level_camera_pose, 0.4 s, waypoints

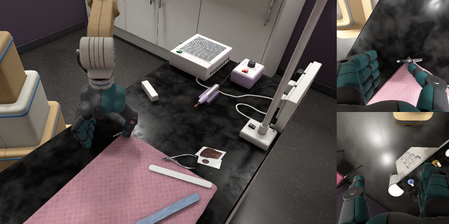R -789 422 137, 0 100 0, 99 0 13, 156, tips 0 -96 181, 43 93 184, 14 93 184, -14 93 184, -43 93 184. L -145 601 533, -2 100 0, 100 2 5, 84, tips 0 56 180, 43 -53 184, 14 -53 184, -14 -53 184, -43 -53 184. Camera 1389, 4 69 72, 100 -6 0
R303606284500600500599500513156t500500500i500500500m500500500r500500500l500500500 L464650383498600500600502505084t500500500i500500500m500500500r500500500l500500500

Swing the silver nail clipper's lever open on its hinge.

R303605284500600500599500513156 L463650386498600500600502505085t500501500
